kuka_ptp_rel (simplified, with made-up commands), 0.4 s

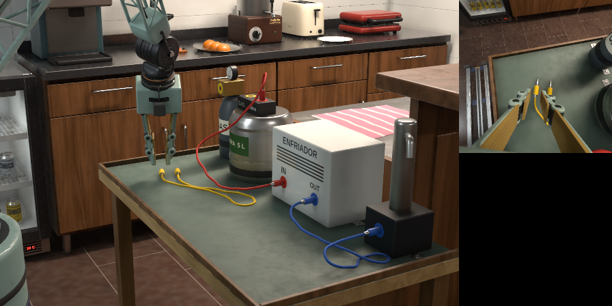R joints -46 54 93 25 18 -47, 656 708 70, 11 30 -95, 94 -34 0, 28. Torso joints 160. Camera -11 -1033 651, 43 85 -30, 89 -46 -1

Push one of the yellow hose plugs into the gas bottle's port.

PTP_REL {A1 0.73, A2 0.49, A3 3.38, A4 26.85, A5 -4.91, A6 -27.05}
